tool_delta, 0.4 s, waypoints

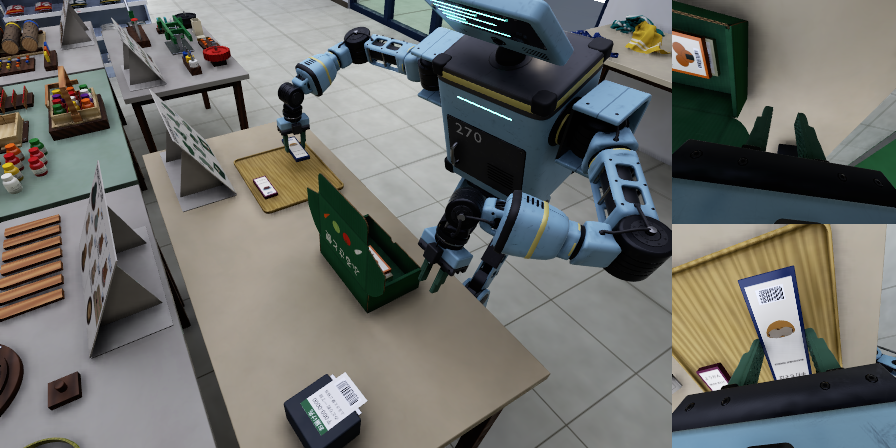R -161 813 1322, -1 100 1, 90 0 43, 54. L 212 724 589, -22 97 -13, 50 0 -87, 30. Base. Camera 888, 0 68 74, 100 1 0

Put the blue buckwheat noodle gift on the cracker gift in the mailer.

R365489472499499497490 L500500501 B500500500
